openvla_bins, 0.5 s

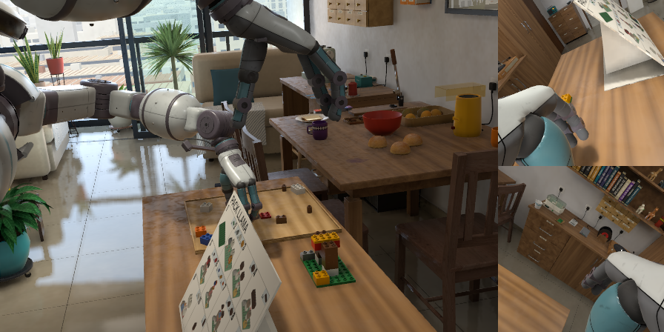R 54 -81 843, 7 95 30, 98 -13 18, 119, tips 21 -14 152, 30 130 154, 6 130 155. L -23 128 1494, 7 95 30, -58 -20 79, 41, tips 22 -27 153, 33 -88 155, 9 -88 154. Base. Camera 684, -7 -95 -30

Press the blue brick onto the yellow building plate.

128 128 128 128 128 128 255 128 128 128 128 128 128 128 128 128 75 139 166 126 100 119 86 128 128 128 128 128 128 128 128 128 128 128 128
